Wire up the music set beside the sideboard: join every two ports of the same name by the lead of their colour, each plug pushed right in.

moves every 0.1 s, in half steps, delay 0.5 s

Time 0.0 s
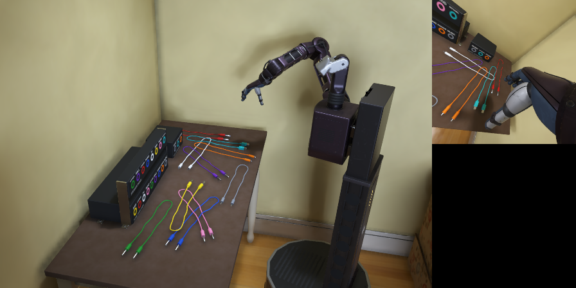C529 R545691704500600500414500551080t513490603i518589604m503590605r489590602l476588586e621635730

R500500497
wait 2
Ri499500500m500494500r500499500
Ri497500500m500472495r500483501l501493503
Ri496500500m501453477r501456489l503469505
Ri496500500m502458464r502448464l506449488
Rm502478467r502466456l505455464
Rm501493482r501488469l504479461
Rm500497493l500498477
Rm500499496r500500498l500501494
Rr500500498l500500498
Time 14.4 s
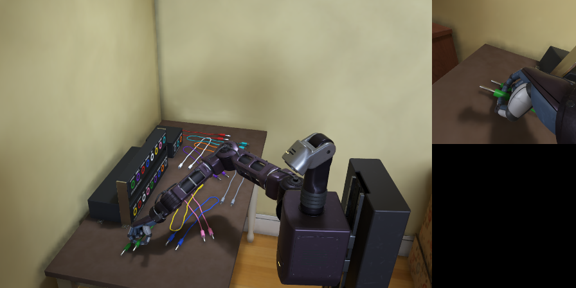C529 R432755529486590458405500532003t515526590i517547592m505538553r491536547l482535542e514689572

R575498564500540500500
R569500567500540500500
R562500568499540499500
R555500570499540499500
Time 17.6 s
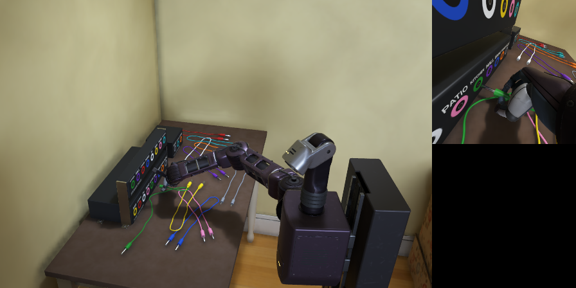C529 R446755616456589510522500597003t516526590i516547591m505538553r491536547l482535542e523693578

R500498500499502496500
R499496499499504493500
R496496499499504490500e476496487
R494496500499504490500
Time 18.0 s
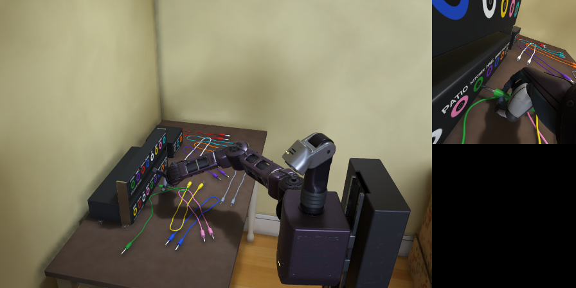C529 R446756616456589510522500598003t516526590i516547591m505538553r491536547l482535542e523693578

R490498501499502493500
R487498501499502499500
R490498501503500511500
R496498499507500521500
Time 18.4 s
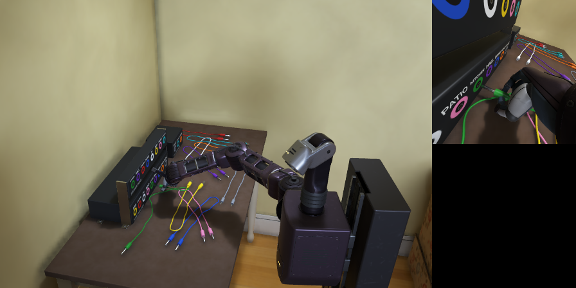C529 R446756616458590510523500597003t516526590i516547591m505538553r491536547l482535542e522693577

R501500499510500530500
R501500499507500530500
R501498499504500521500
hold
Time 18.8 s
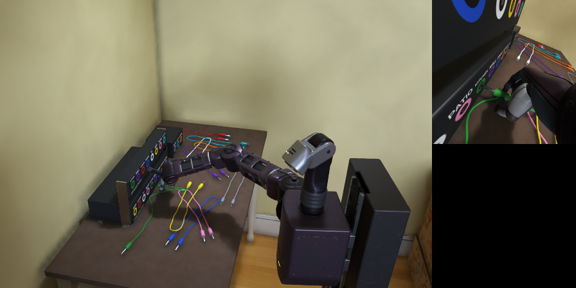C529 R444755617463592510525500597003t516526590i516547591m505538553r491536547l482535542e518693574

hold
hold
hold
hold
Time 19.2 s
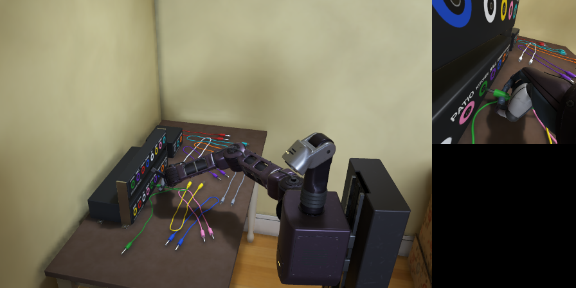C529 R443756617448584514525499597003t515526590i516547591m505538553r491536547l482535542e522693577

hold
hold
R501496496500502500500t502516492i503485490
R500496494500506500500t503524485i505479482m500500501r500500501l500500501
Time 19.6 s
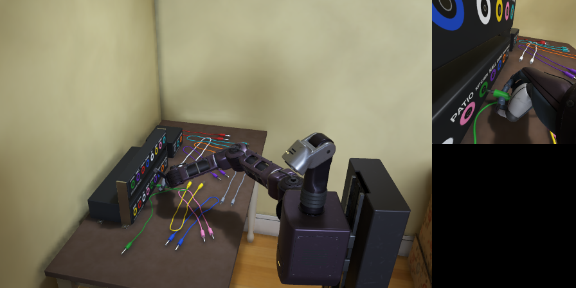C529 R443755617445582515525500597003t515526590i516547592m505538553r491536547l482535542e523694577

R494496494t503525483i505478480
R487496499t504527482i507476479r500501500
R483496500501502501500
R483496500501504501500m500500499l500500499
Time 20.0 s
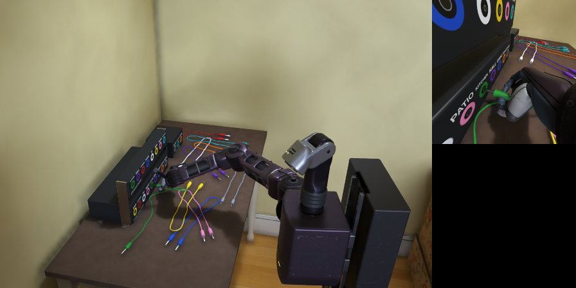C529 R443755617445582515525500597003t515526590i516547592m505538553r491536547l482535542e523694577

R482498498501506501500
R483498500500506500500
R483496500500508500500t505526481i507474478
R482496498
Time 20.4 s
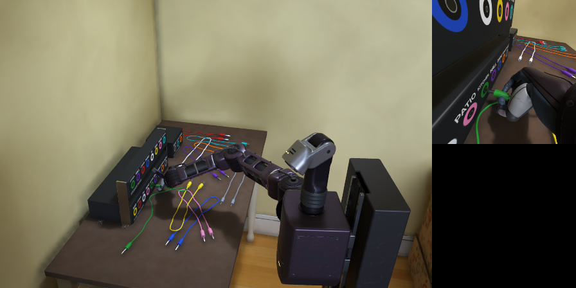C529 R442755617445582516528500596003t515527590i515547592m505538553r491536548l481535543e521694576

R479498498500506500500
R476500498500506500500
R476498498500508500500
R479498498501508501500
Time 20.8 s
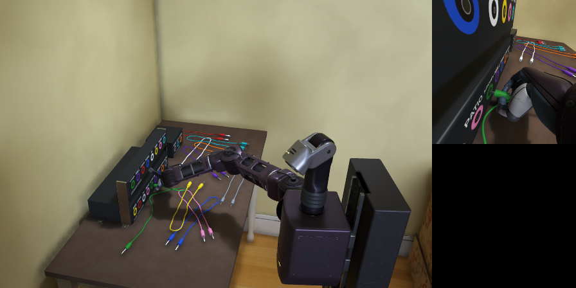C529 R439755617446582519531499595002t513528590i515548592m505538552r491537547l481535542e517695574

R480498497500510503500
R480498497499510501500
R482498498500502500500t508526481i507473476
R484496499500492500500
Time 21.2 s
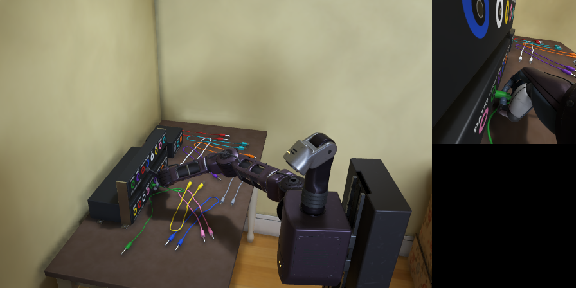C529 R437755618447582521536499593002t512528590i515548592m505538552r491537547l481535542e513696571

R486498500500484500500
R489498500500484500500e507488507
R492500497e504492504
R493500496500498500500
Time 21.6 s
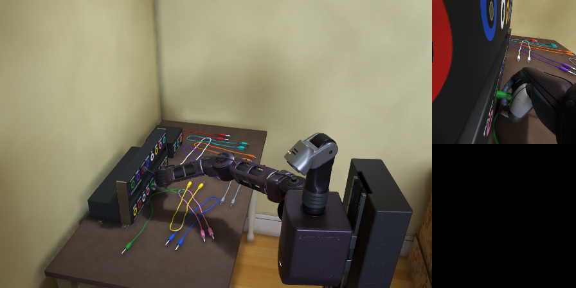C529 R436755618448582524542500591001t509529590i515548593m505538552r491537547l481535542e509698567

R494498494
hold
hold
hold
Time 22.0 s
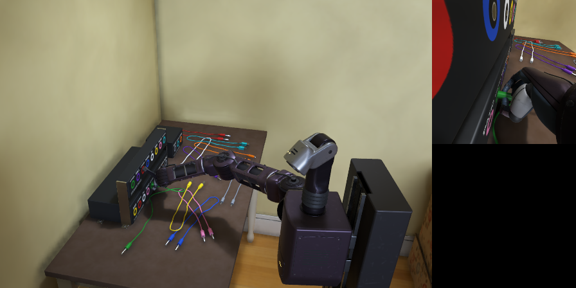C529 R436755618447582521536500593001t508529589i515548593m505538552r491537547l481535542e511697569

hold
hold
hold
hold
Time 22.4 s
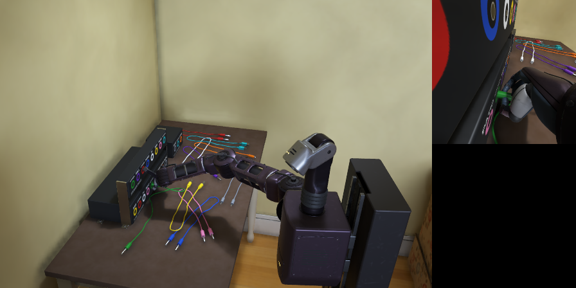C529 R436755618447582521536500593001t508529589i515548593m505538552r491537547l481535542e512696570

hold
hold
hold
hold
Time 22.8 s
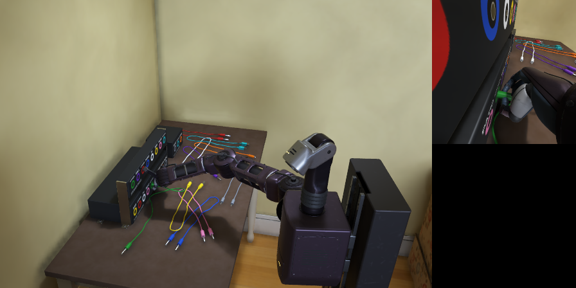C529 R436755618447582521536500593001t508529589i515548593m505538552r491537547l481535542e512696570

hold
R501498496t509523484i506475479m500500501r500499500l501500501
R506498497t507513494i503486490m500499504r500498503l501499503
R506498497t506498500i500503498m500498507r500498506l501498506
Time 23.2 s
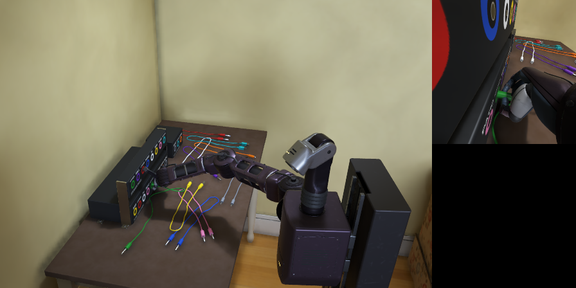C529 R436755618447582521536500593001t509529589i515548593m505538552r491537547l481535542e512696570

Rt504492502i499510499m500500505r500498507l500499504
Rt504491502i499511499m500500505
R503494497t502493501i499508500m500500504l500500501
R510478496t500498499i499502500m500500503r500500502l500500501
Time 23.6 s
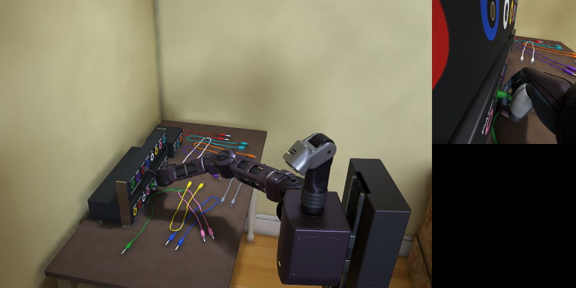C529 R436755618447582521536500593001t509529590i515548593m505538553r491536547l481535542e512696570

R523458494500498500500l501500501
R548446489499490496500l501500501
R574446483497482491500i500499500l500500501
R595456479496474487500l500500501
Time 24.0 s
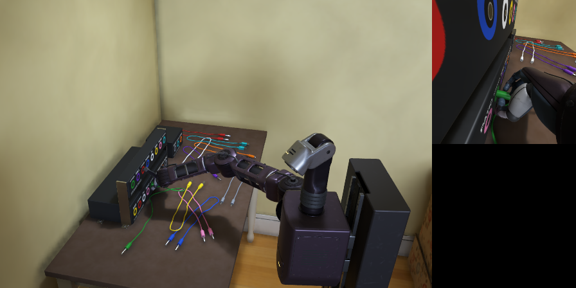C529 R436755618447582520535500594011t514522591i515556591m505537559r492534554l482533547e513696570

R601464477496470487500l500500501
R586474479497472489500
R561482485499480490500
R533492490499488493500
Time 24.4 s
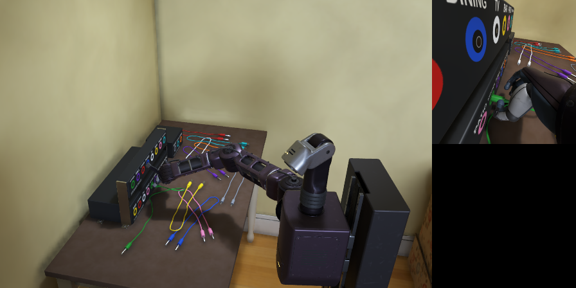C529 R440749617447583519533500594014t514520591i514559591m505536562r492533556l482533549e519691576

hold
hold
hold
R501498499
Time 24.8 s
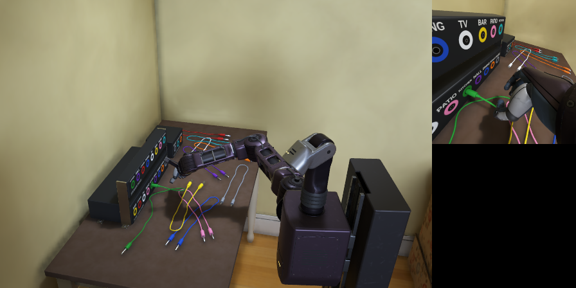C529 R458741613451587508516500599014t514521590i514558591m505537562r492534556l482533550e542688585

hold
B500497497
B499489489
B499476476
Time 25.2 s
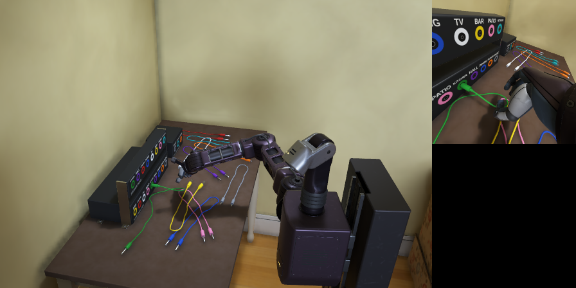C529 R462741612453588505511500599014t514521590i514558591m505537562r492534556l482533550e547688586

B498463464
B497454455
B496450451
B496451451
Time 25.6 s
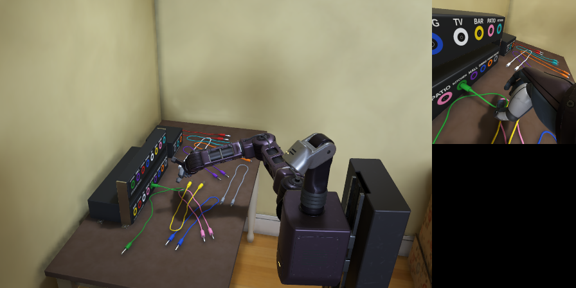C529 R463740612453588505511500599014t514521590i514558591m505537562r492534556l482533550e547688587

B496455455
B497463463
B498475475
B499488488
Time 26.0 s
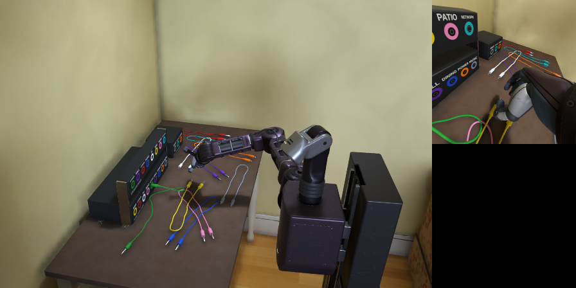C529 R478741636454588510520500598014t514521590i514558591m505537562r492534556l482533550e560688602

hold
hold
hold
hold
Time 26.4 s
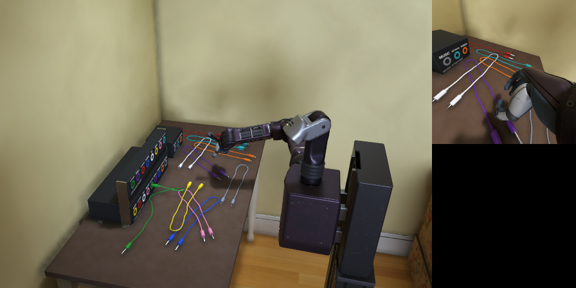C529 R504741666456588515533500594014t514521590i514558591m505537562r492534556l482533550e580688622

hold
hold
hold
hold
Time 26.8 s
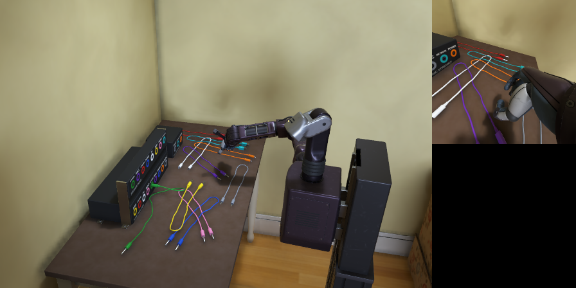C529 R508740669456588517535500594014t514521590i514558591m505537562r492534556l482533550e584688625

hold
hold
R494500494499492499500
R487502487500482497500
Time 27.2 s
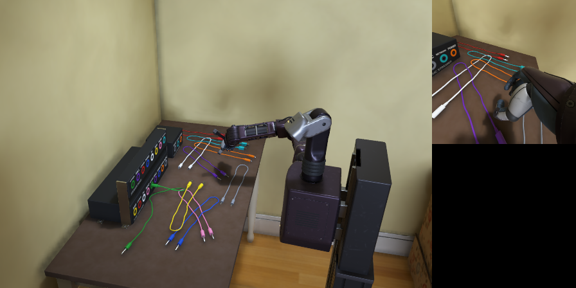C529 R508741670456588516535500594014t514521590i514558591m505537562r492534556l482533550e584688625

R480502483499472496500
R475504477500466494500
R470504476500462494500
R469504474500460494500
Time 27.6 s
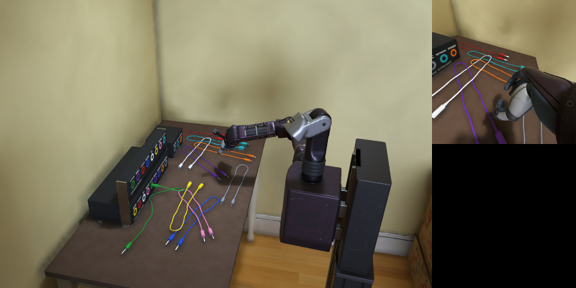C529 R508741670456588516535500594014t514521590i514558591m505537562r492534556l482533550e584688625

R470500476499460493500
R470498476500460492500
R470496476501460493500
R469496474501458493500
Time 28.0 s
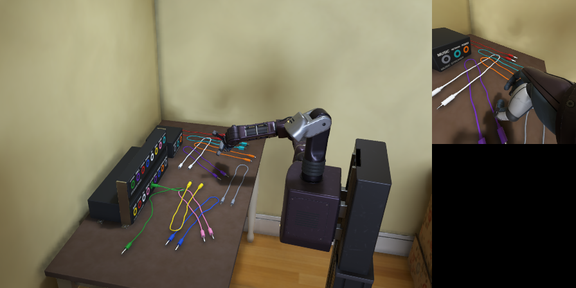C529 R505741667456590509519500598014t514521590i514558591m505537562r492534556l482533550e584688625

R472494474501458493500
R470494476503460494500
R469496474503460494500
R469498474503460494500
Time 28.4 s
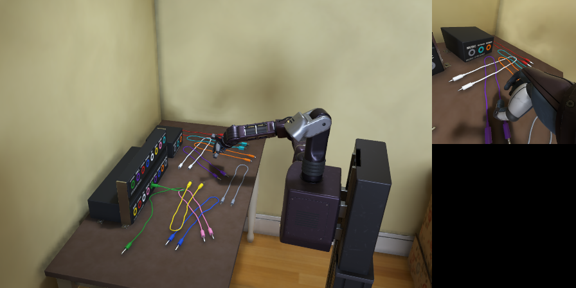C529 R499742662460592497493500600014t514521590i514558591m505537562r492534556l482533550e583688625

R470500476503460494500
R470504476503460494500
R470506473504460496500
R470508473504460496500
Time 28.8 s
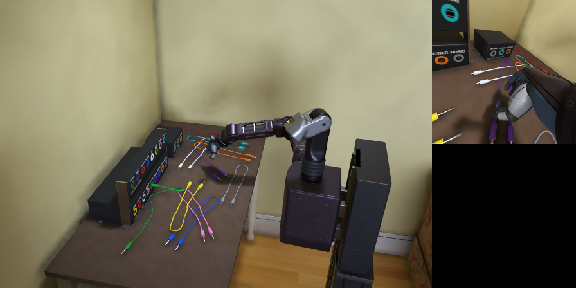C529 R493741658467593488466500594014t514521590i514558591m505537562r492534556l482533550e581688625

R472510474506460494500
R469512474506460494500
R469514474507460496500e462498498
R469514474506460497500e462498496
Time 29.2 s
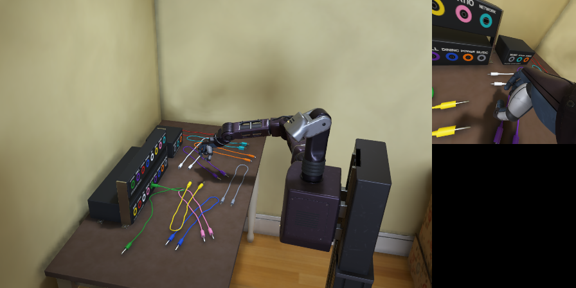C529 R487742653474595482442500581014t514521590i514558591m505537562r492534556l482533550e577687625

R472514474506460497500
R472514474506462497500
R479512479506470497500
R485510484504478499500
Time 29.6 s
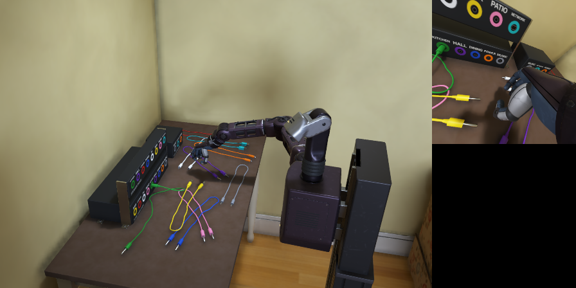C529 R482744648483596479422500563014t514521590i514558591m505537562r492534556l482533550e571688624

R493504490503488500500
hold
hold
hold
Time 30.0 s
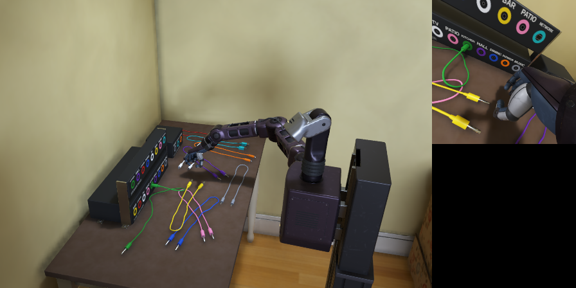C529 R476747644491597479408500540014t514521590i514558591m505537562r492534556l482533550e563689623

hold
hold
hold
hold
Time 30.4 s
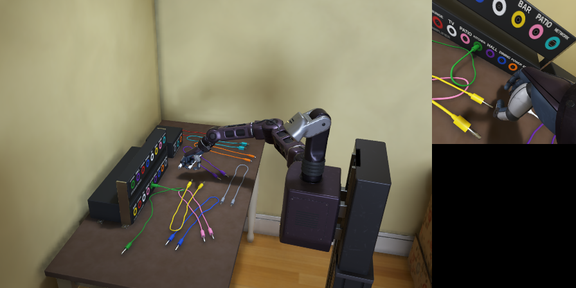C529 R474748642493598480405500530014t514521590i514558591m505537562r492534556l482533550e560690623

hold
hold
hold
hold
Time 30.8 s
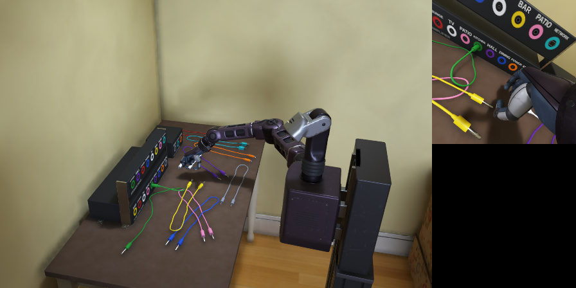C529 R474748642493598480405500531014t514521590i514558591m505537562r492534556l482533550e560690623

hold
hold
hold
hold
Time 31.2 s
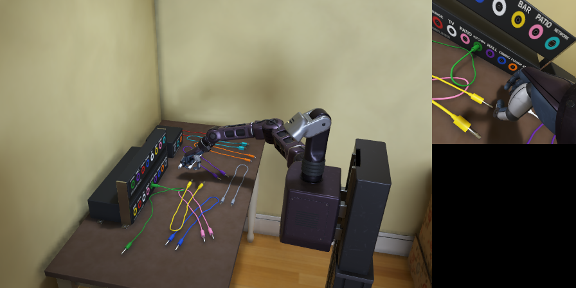C529 R474748642493598480405500531014t514521590i514558591m505537562r492534556l482533550e560690623

hold
hold
hold
hold
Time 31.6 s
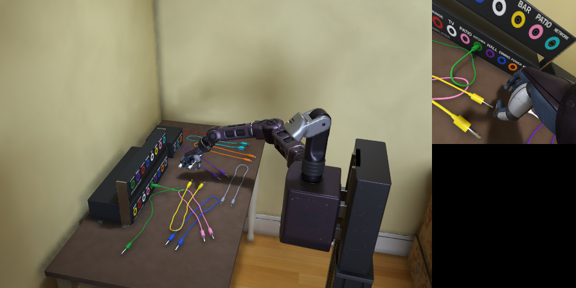C529 R474748642493598480405500531014t514521590i514558591m505537562r492534556l482533550e560690623

R500508480
R496520462500498500500
R495534449501496499500
R493540450
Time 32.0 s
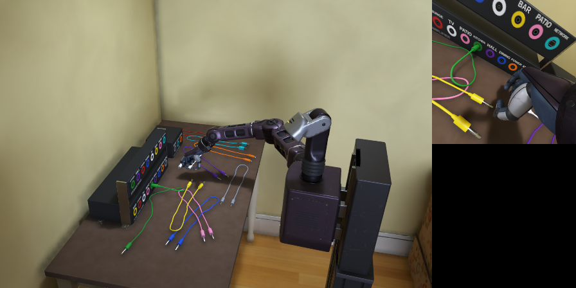C529 R474748642493598480405500531014t514521590i514558591m505537562r492534556l482533550e560690623

R496546465
R499546479500498500500
R501542493
R500534497
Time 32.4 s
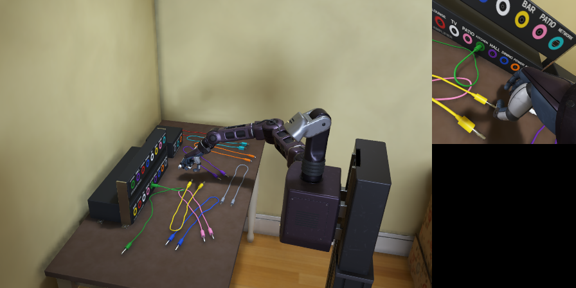C529 R474750639493598480405500530014t514521590i514558591m505537562r492534556l482533550e561690623

R501520499
R500508497
hold
hold
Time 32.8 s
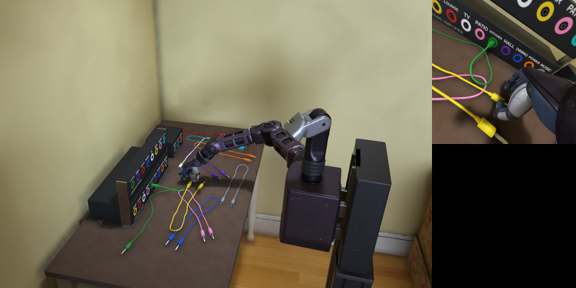C529 R473759632495598480404500529014t514521590i514558591m505537562r492534556l482533550e559693622

hold
hold
hold
hold
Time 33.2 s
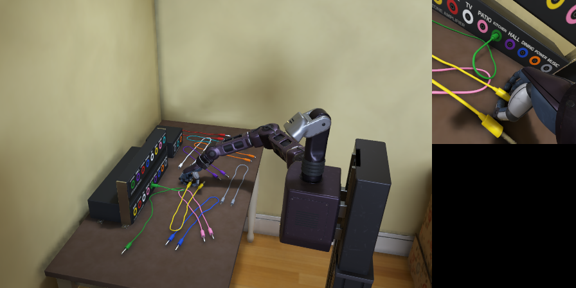C529 R473764632494598480404500528014t514521590i514558591m505537562r492534556l482533550e558695622

Rt500501500i500499500
Rt500509500i501492500
R501500499t500503499i500497499r500500499
Rt500503500i500496500
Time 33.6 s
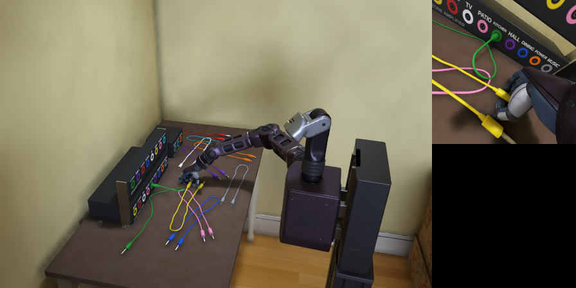C529 R473764632494598480404500528014t514521590i514558591m505537562r492534556l482533550e558695622

Ri500495500
Rt500501500i500496500
Rt500502500i500496500
Rt500500499i500499499
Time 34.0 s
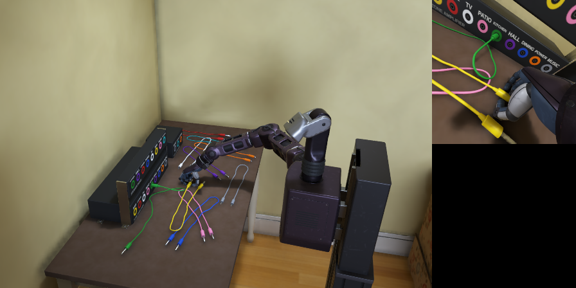C529 R473764632494598480404500528011t514523591i514556592m505537562r492534556l482533550e558695622

Rt501504498i501495498m500500499r500500499l500500499
Rt501508496i501492495m500500497r500500497l501500498
R500496497t502509496i502491495
R500480497t501510496i502491495m500500497l501500498
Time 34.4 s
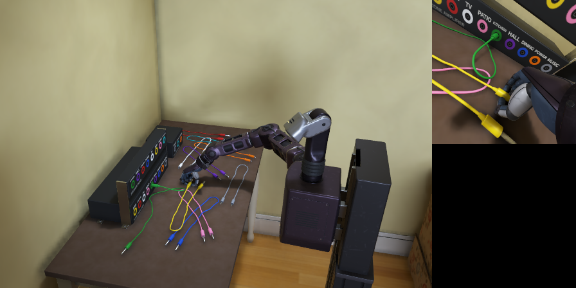C529 R473764632494598480404500528005t514526591i515550592m505536562r492533555l482533550e558695622

R500462497i502491496m500500497r500500498l501500498e504478504
R501454499r500500498
R503458497m500500497r500500498l500500498
R503474497
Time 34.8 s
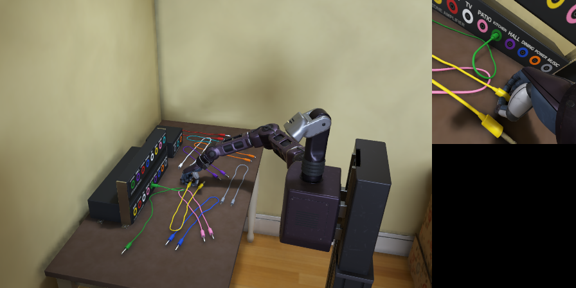C529 R473764632494598480404500528003t514527590i515549591m505536561r492533554l482533549e558695622

Rt502509496m500500498r500500498l500500498
hold
R500498497m500501498r500501498l500501499
hold
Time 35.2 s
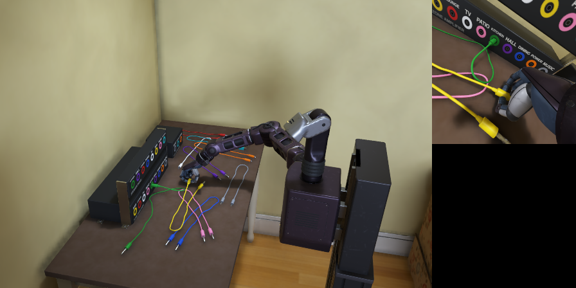C529 R472759632494598480404500528002t514527590i517548591m506537557r492533551l483533546e559692622

hold
hold
Rr500501499l500501499
hold
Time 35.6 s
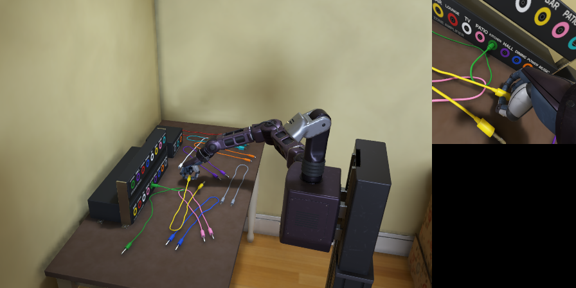C529 R473756632494598480404500528002t514528590i517548591m506537555r492533549l482533544e560691623

hold
hold
Rt502509497r499501500
hold
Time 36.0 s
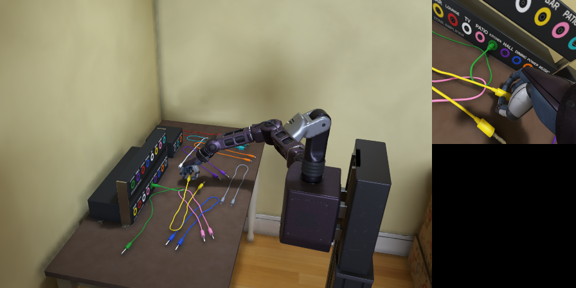C529 R473755632494598480404500528003t514528590i517548591m506538553r492534548l482534544e560691623

R500486497t503514493i501486491
R500462497t504518490i502483488
R510450496500492500500
R527456493500478500500t503519490i503482488
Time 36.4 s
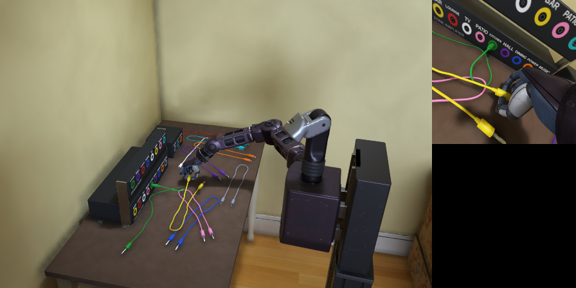C529 R473756632494598480404500528003t514528590i517548591m506538553r492535547l482535543e560691622

R541472493499466501500
R545486492499460501500
R548494492500458500500
R548498492500458500500t503517491i503484489
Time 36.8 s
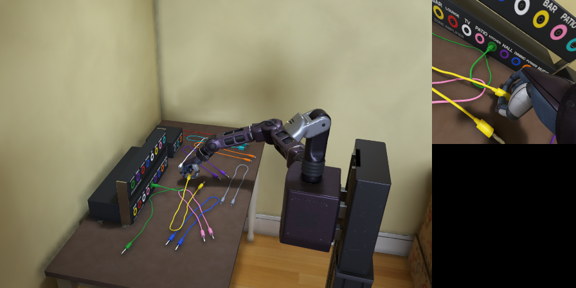C529 R473753632495598480404500528002t515528590i516548591m506538553r491536547l482535543e560690623

R547500490500458500500t503516492i503484490
R547500490500458500500i503485490
R547502490500458500500t503515492
R548504492500458500500
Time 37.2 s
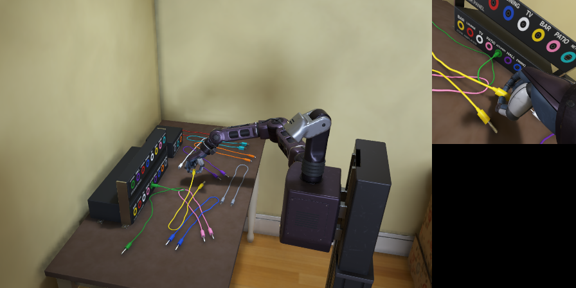C529 R479747631498598479400500510002t515528590i516548591m506538553r491536547l482535543e566689624

R547514493500460500500
R544524493500460500500e500504500
R534540495499470499500
R518556496501482499500
